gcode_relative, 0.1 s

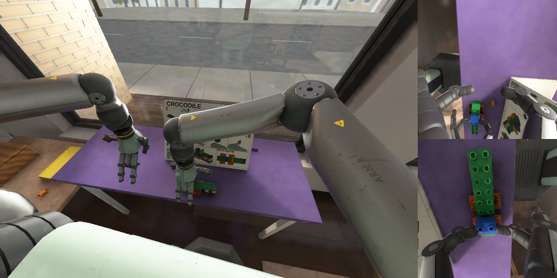R 374 156 48, -1 0 -100, -100 -5 1, 27, tips 0 -24 129, 23 82 144, 0 20 130, -23 78 145. L 395 360 131, 0 0 -100, 100 6 0, 43, tips 0 31 130, 23 -103 129, 0 -29 131, -23 -103 129. Base. Camera 132 20 609, 66 14 -73, 21 -98 0

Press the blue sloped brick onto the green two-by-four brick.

T1 G91 G1 X-0.2 Y-0.6 Z-0.9 A0.0 B0.0 C0.0 S11.9
T2 G91 G1 X0.0 Y0.0 Z0.0 A0.0 B0.0 C0.0 S43.1
